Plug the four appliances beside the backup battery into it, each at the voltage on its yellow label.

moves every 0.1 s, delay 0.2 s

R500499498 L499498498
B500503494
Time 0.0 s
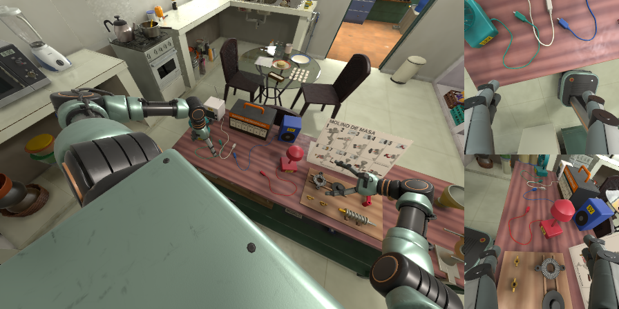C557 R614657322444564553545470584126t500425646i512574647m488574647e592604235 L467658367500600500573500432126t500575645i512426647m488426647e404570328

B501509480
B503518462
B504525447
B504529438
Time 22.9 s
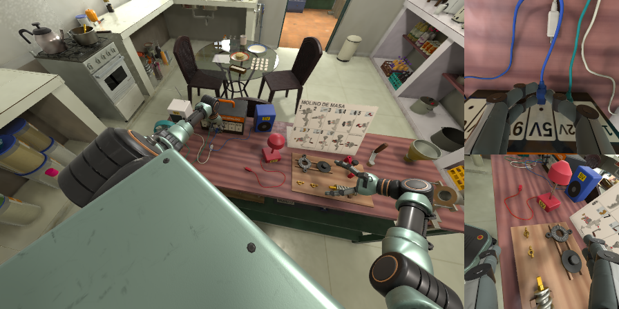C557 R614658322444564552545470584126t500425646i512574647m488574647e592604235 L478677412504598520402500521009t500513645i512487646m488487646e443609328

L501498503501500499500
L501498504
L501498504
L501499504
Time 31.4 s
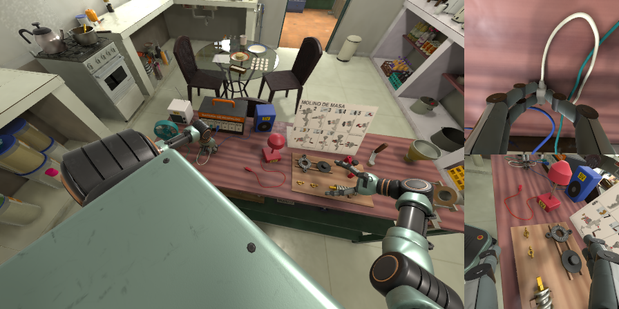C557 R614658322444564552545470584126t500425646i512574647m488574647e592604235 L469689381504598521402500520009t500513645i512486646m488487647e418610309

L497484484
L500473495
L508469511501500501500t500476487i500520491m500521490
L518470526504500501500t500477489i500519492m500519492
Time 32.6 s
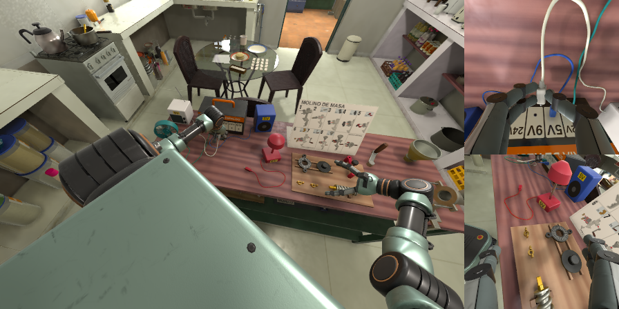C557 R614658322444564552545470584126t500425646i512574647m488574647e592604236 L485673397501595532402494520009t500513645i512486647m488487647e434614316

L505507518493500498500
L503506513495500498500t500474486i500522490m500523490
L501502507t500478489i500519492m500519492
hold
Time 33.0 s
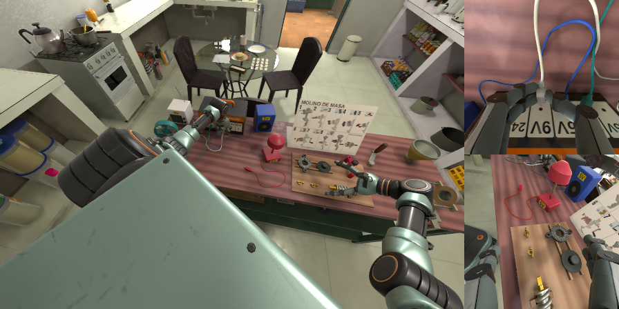C557 R614658322444564552545470584126t500425646i512574647m488574647e592604235 L489676408503597523402499520009t500512645i512486647m488487647e448613325

Lm500520491
L499499498500500500500
hold
hold
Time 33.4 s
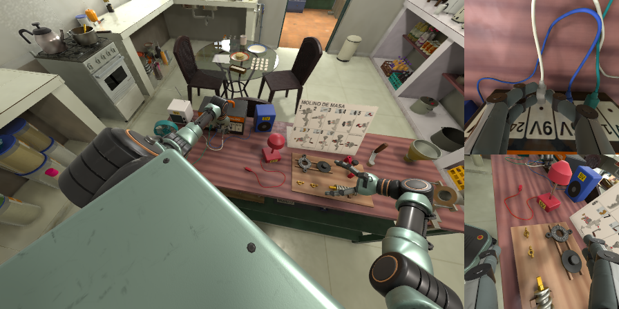C557 R614658322444564552545470584126t500425646i512574647m488574647e592604235 L489677410504598521402500520009t500513645i512486647m488486647e451611327

L500498499
hold
L500498500
L500498502501500500500
L500498504
L501499504
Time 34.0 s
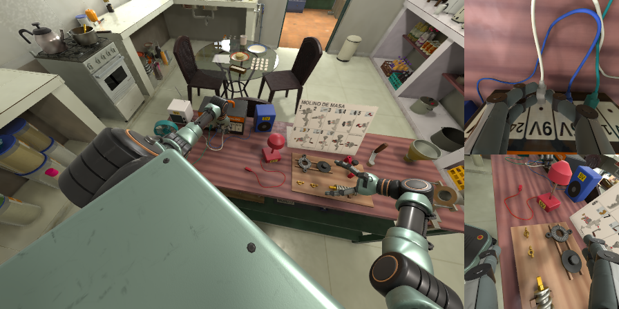C557 R614658322444564552545470584126t500425646i512574647m488574647e592604235 L489677410504598520402500520009t500513645i512486647m488486647e451611327

L501499504
L501499503
L501498504
L501498504
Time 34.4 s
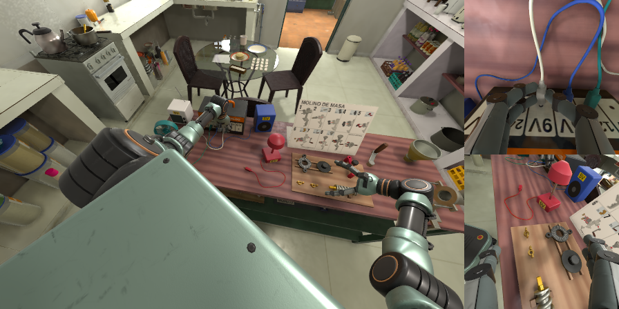C557 R614658322444564552545470584126t500425646i512574647m488574647e592604235 L489677412504598521402500520009t500513645i512486647m488486647e453611328

L501498505t500474486i500521490m500522490
L501498506t500472483i500524488m500524488
L501498507t500469481i500526487m500527486
L501498508
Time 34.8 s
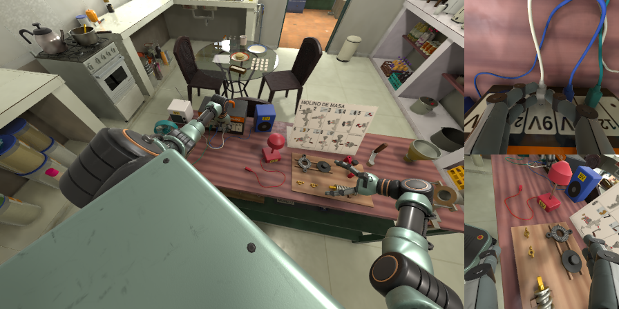C556 R614658322444564553545470584126t500425646i512574647m488574647e592604236 L490677414504598521402500520009t500513645i512486647m488486647e454610330

L501499506
L501498505
hold
hold
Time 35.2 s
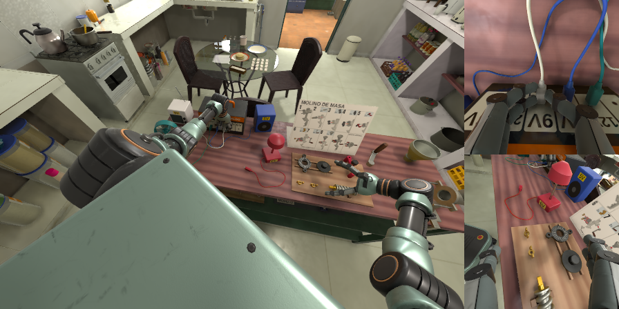C556 R614657322444564553545470584126t500425646i512574647m488574647e592604236 L490677416504598520402500520009t500512645i512486647m488487647e456609332

L501498507
hold
L500498503
L500498498
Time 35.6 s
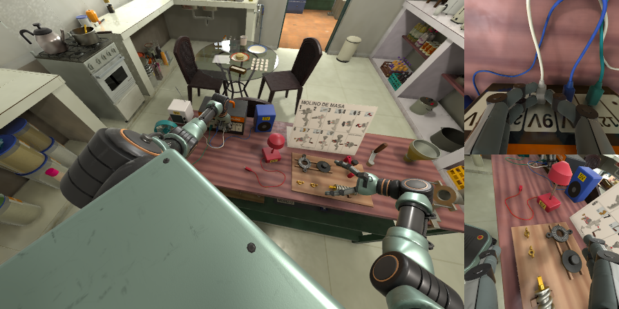C556 R614657323444564553545470584126t500425646i512574647m488574647e592604237 L490677416504598520402500521009t500512645i512486646m488487647e457608332

L499498498
L500498498
L500498498
hold
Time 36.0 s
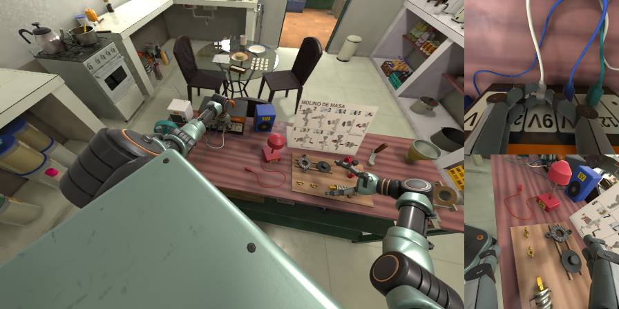C557 R614658322444564552545470584126t500425646i512574647m488574647e592604235 L490677414504598521402500521009t500512645i512486647m488487647e455609330

Lt500478489i500519492m500519492
Lt500492497i500507498m500507498
L500498499t500501500i500499500m500499500
Lt500502500i500498500m500498500
Lt500503499i500497499m500497499
L500499499
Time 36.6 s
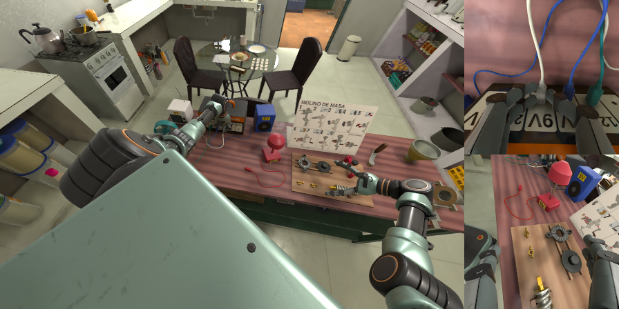C557 R614658322444564552545470584126t500425646i512574647m488574647e592604235 L490677415504598521402500520013t500514645i512485647m488485647e455609330

hold
Lt500501500m500499500
Lt500501501
Lt500501501
Lt500501501
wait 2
L499490493t500507500i500494500m500493500
L500482485
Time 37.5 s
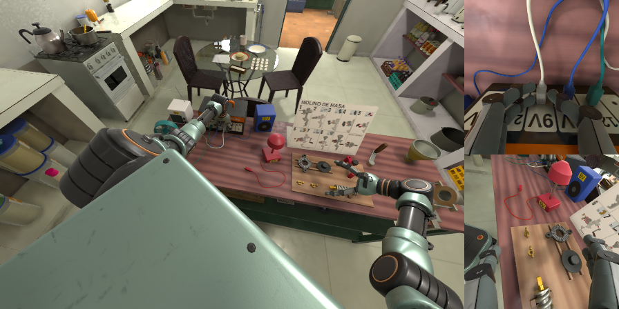C557 R614658322444564552545470584126t500425646i512574647m488574647e592604235 L490677415504598521402500520019t500518646i512482646m488483647e455609330

L505481475501496499500
L510485469501491499500m500498500
L515491467501486498500
L517496468501483498500
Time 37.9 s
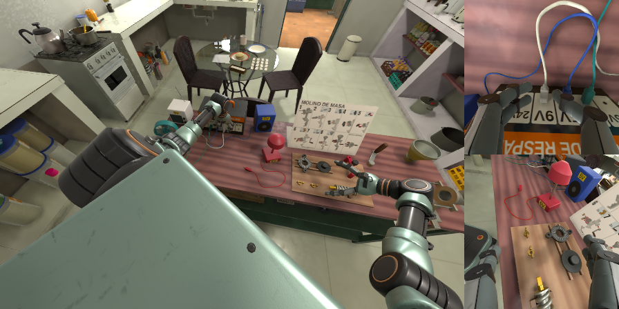C557 R614658322444564552545470584126t500425646i512574647m488574647e592604235 L491671408504597522401500517031t500525646i512477646m488476647e450611327

L518500470501482497500
L518501471502482497500
L518501471502482496500
L518501470502481496500
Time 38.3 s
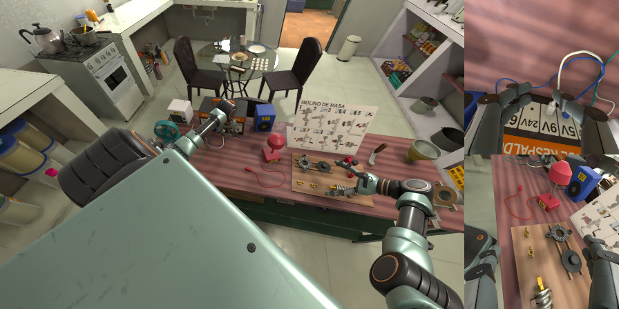C557 R614658322444564552545470584126t500425646i512574647m488574647e592604236 L498670396502597525400504493032t500525646i512477646m488476647e448617319

L518502470502481495500
L518502471501482494500
L519502470500482494500
L518501470498481494500
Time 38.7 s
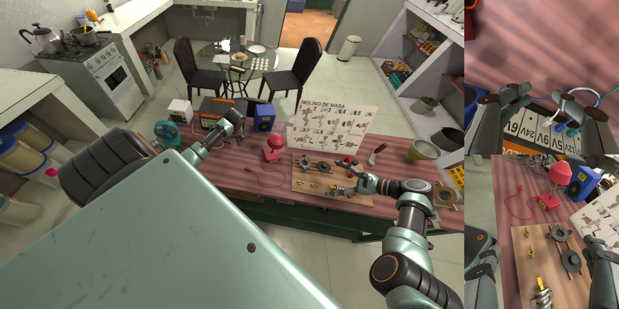C557 R614658322444564552545470584126t500425646i512574647m488574647e592604236 L506671384501596528406510468032t500525646i512476646m488476647e451623310

L518502471497481495500
L518502471496481495500
L519502471496482496500
L518501471495482497500
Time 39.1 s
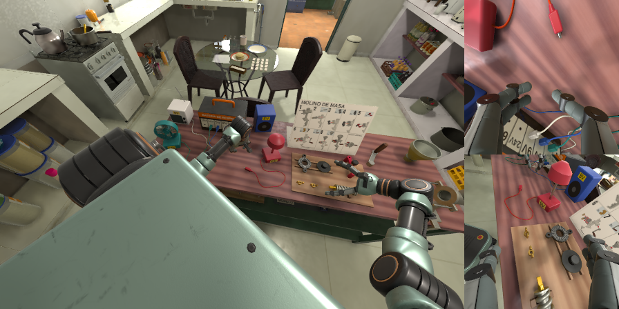C557 R614658322444564552545470584126t500425646i512574647m488574647e592604236 L513672372501597526419516443032t500525646i512476646m488476647e457627301

L518502471495482498500
L518503472496481498500
L517506473497482499500
L516508473497484500500
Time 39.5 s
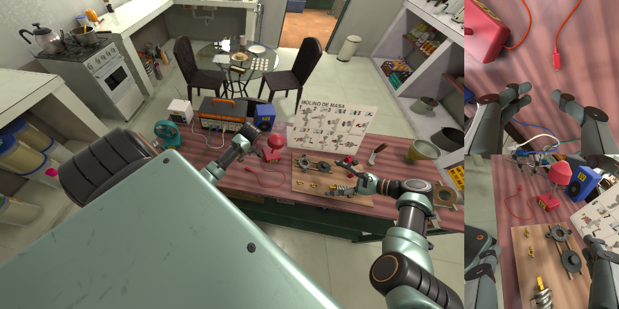C556 R614658322444564552545470584126t500425646i512574647m488574647e592604236 L521674361499598519437515424032t500525646i512476646m488476647e466629293

L512511479498491500500
L509512485499496500500
L504508492
hold
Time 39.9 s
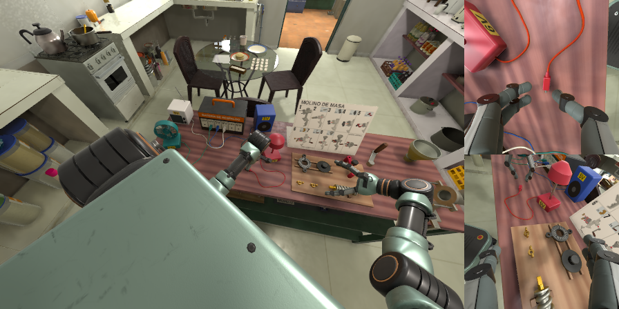C556 R614658322444564553545470584126t500425646i512574647m488574647e591604236 L526678351497599516452512413032t500525646i512476646m488476647e474630285

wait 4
L499499500
hold
L499500500
hold
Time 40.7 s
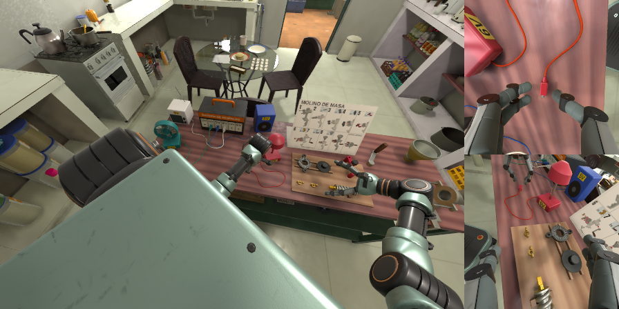C556 R614658322444564553545470584126t500425646i512574647m488574647e591604236 L527679350496599515453512413032t500525646i512476646m488476647e475630283

hold
L498506500499501505500t500497500i500503500m500503500
L497513501497501509500t500495498m500504499
L498516501496501510500t500498500m500502500
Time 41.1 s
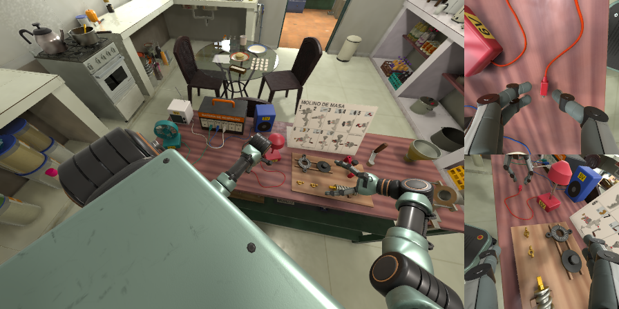C556 R614658322444564553545470584126t500425646i512574647m488574647e592604236 L527679350496599515453512413032t500525646i512477646m488476647e475630283

L498514501497500509500t500494499i500504499m500504499
L498512501498500506500t500502500i500499500m500499500
L497510500t500501501i500499501m500500501
L497507500m500499501
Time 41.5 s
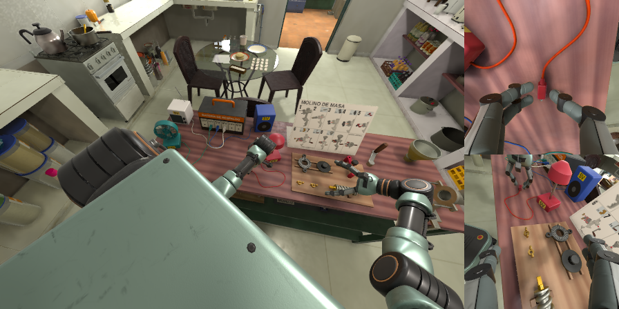C557 R614658322444564553545470584126t500425646i512574647m488574647e591604236 L526686351483598511451501413023t500520645i512480646m488480646e480628286

L497506500
hold
hold
hold
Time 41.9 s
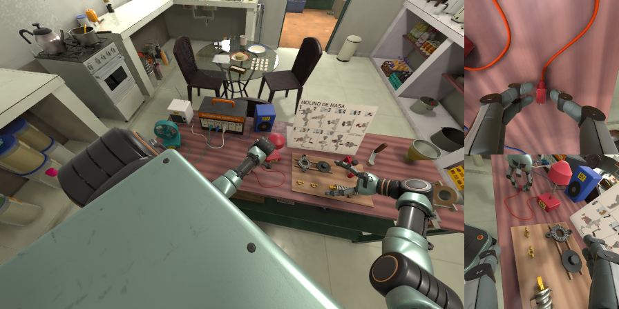C556 R614658322444564553545470584126t500425646i512574647m488574647e592604236 L525689351482598510451500413026t500522646i512479647m488479647e481628288

Lt500494500i500505500m500506500
hold
Lt500494500i500506500m500506500
Lt500494500i500505500m500506500
Lt500494500i500505500m500506500
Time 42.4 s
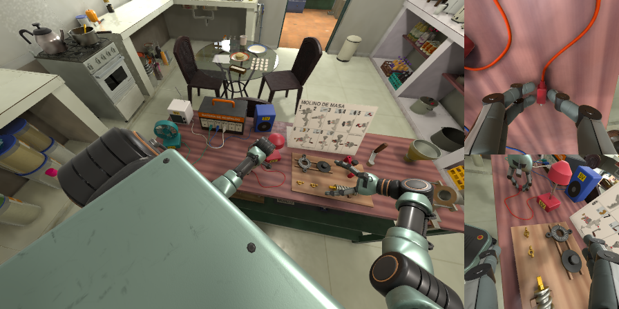C556 R614658322444564553545470584126t500425646i512574647m488574647e591604236 L525689351482598510451500413017t500517646i512482647m488484647e480628288

Lt500499500i500506500m500501500
Lt500487494i500510496m500510495
Lt500475486i500518491m500520490
Lt500467479i500525487m500526486
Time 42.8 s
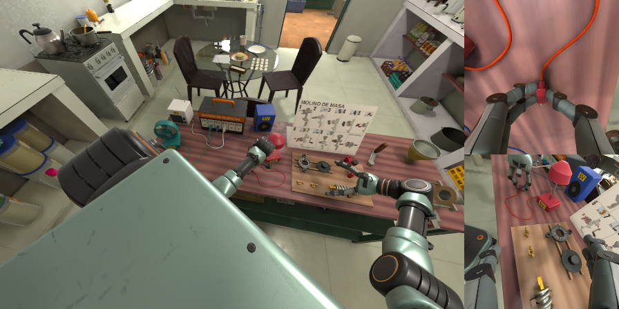C556 R614658322444564553545470584126t500425646i512574647m488574647e591604236 L525689351482598510451500413013t500515647i512485647m488486648e480628288

hold
Lt500469481m500526487
hold
hold
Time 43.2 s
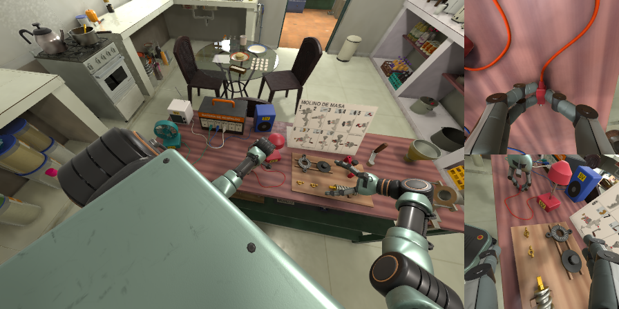C556 R614658322444564553545470584126t500425646i512574647m488574647e591604236 L525689351482598510451500413009t500512645i512486646m488487647e480628288

L498489503500501500500
L496479507500503500500
L495474512501509500500
L493477515501515499500
L492482518502518498500
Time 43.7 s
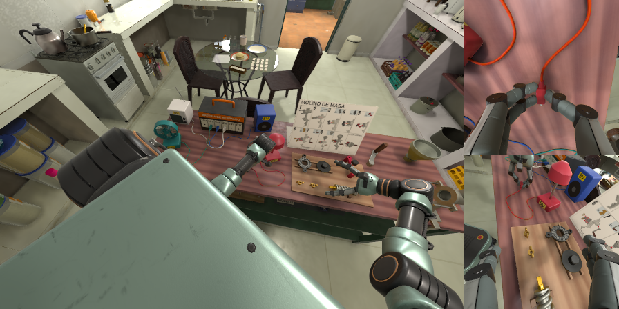C556 R614658322444564553545470584126t500425646i512574647m488574647e591604236 L524684353482598511448500414009t500512645i512486646m488487647e480628288

L490486520502518498500
L490489522504519498500
L490491524505519498500
L490494523506518498500
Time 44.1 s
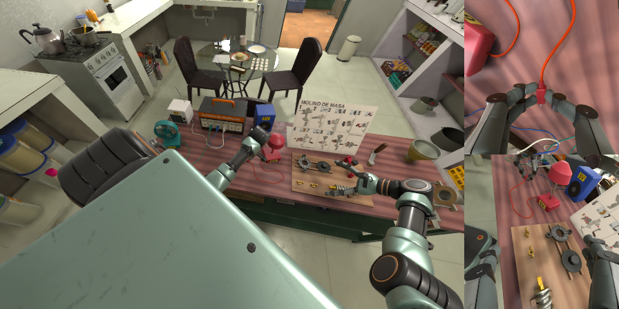C556 R614658322444564553545470584126t500425646i512574647m488574647e591604236 L521677361488598517429504430009t500512645i512486646m488487647e475629292

L489494524506518499500
L489495524506519501500
L490496524505519502500
L490496524504518503500
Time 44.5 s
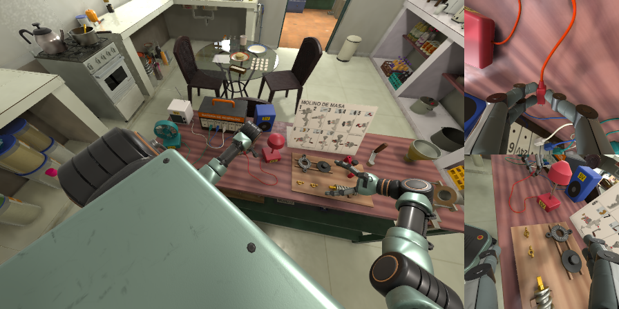C556 R614658322444564553545470584126t500425646i512574647m488574647e592604236 L518675371496596527413510452009t500512645i512486646m488487647e467628297

L490495525503518504500
L490495525501519505500
L490496525499519505500
L491497525498519505500
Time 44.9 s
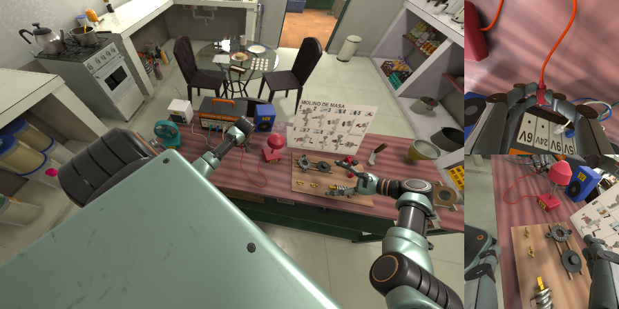C557 R614658322444564553545470584126t500425646i512574647m488574647e592604236 L514674382499595533403507477009t500512645i512486646m488487647e462627303

L492498525496518504500
L493499526495518503500
L494501527495518502500
L497504525496513501500
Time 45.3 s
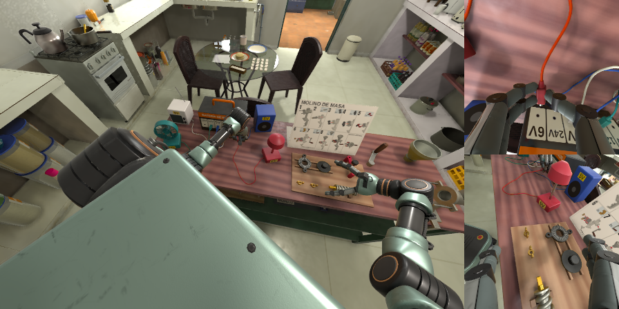C557 R614658322444564553545470584126t500425646i512574647m488574647e592604236 L511673393501596528400500503009t500512645i512486646m488487647e460622312

L499506523496507500500
L501507520
L502506514498501500500
L501503506
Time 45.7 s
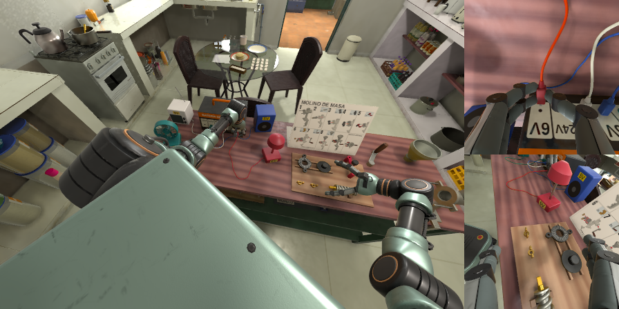C557 R614658322444564552545470584126t500425646i512574647m488574647e592604235 L510676403504598522402500519009t500512645i512486646m488487647e463616322

L500500501
hold
hold
hold
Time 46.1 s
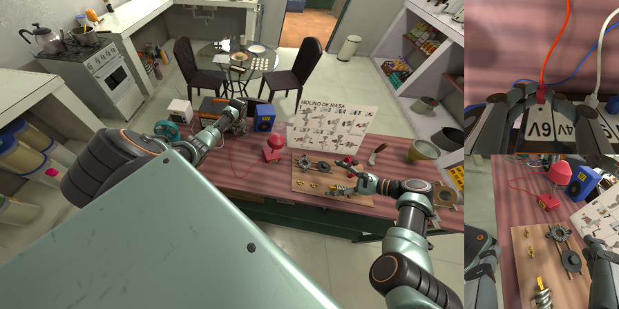C557 R614658322444564552545470584126t500425646i512574647m488574647e591604235 L510677406504598520402500520009t500512645i512486646m488487647e467613325

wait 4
L501498500
L501498502
L502497503500501500500
L501498504t500470482i500525487m500527486
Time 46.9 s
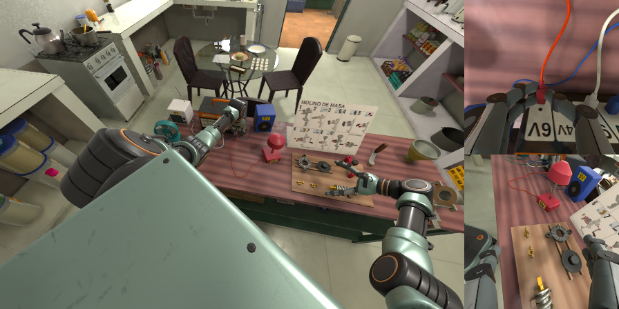C557 R614658322444564552545470584126t500425646i512574647m488574647e592604235 L510677406504598520402500520009t500512645i512486646m488487647e467613325

L501498504
L500499504
L501499504
L501498504
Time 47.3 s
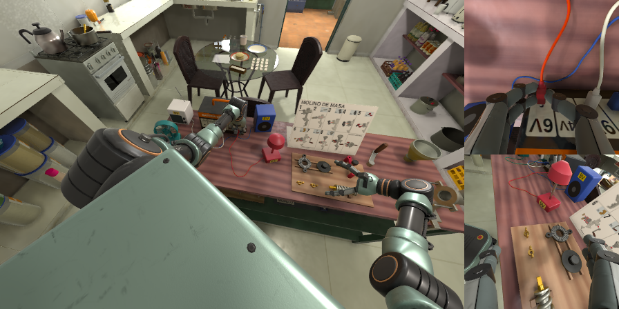C557 R614658322444564552545470584126t500425646i512574647m488574647e591604235 L511677408504598520402500521009t500513645i512486646m488487647e469612327

L501498505
L502499506
L502498507
L502498508
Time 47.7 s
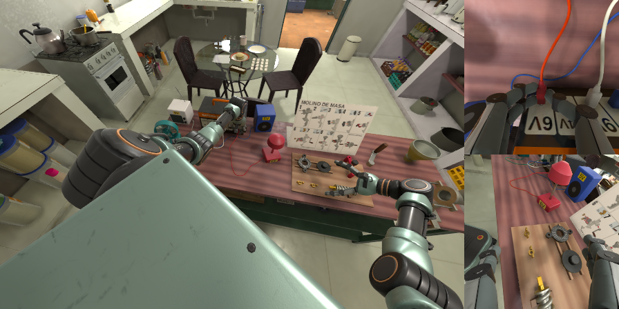C556 R614658322444564553545470584126t500425646i512574647m488574647e592604236 L511677410504598520402500521009t500513645i512486646m488487646e470611329

L502499506
hold
hold
hold
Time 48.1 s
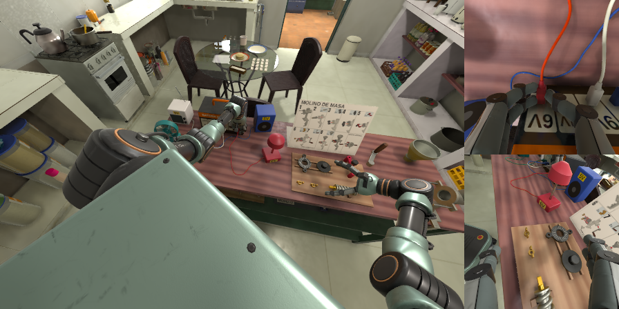C556 R614657322444564553545470584126t500425646i512574647m488574647e592604236 L512677411504598519402500521009t500513645i512486646m488487646e472609331

L502498506
hold
L501498503
L500498498
L500498497
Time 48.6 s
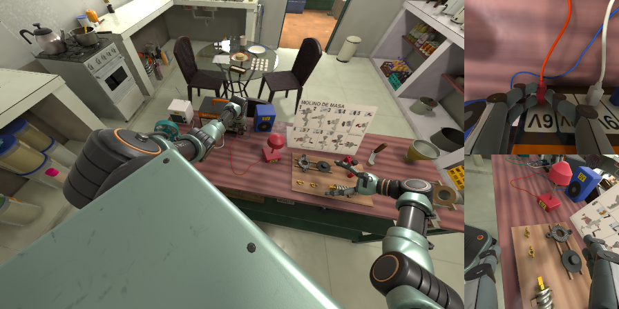C556 R614657323444564553545470584126t500425646i512574647m488574647e592604237 L512677412504598519402500521009t500513645i512486646m488487646e473609331

hold
hold
hold
Lt500484493i500513495m500514495
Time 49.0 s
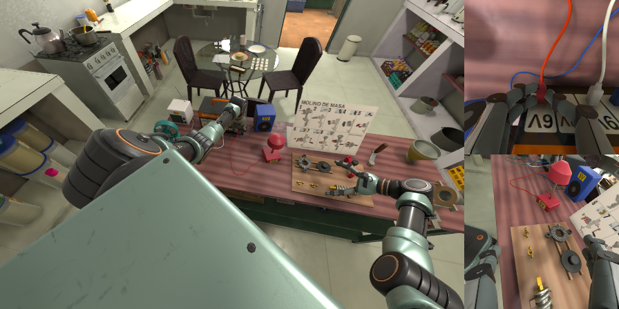C557 R614658322444564552545470584126t500425646i512574647m488574647e592604235 L511677410504598520402500521009t500513645i512486646m488487646e471610328

L501499499t500499500i500501500m500501500
Lt500501500i500499500m500499500
Lt500502500i500497500m500497500
L500499499t500502499
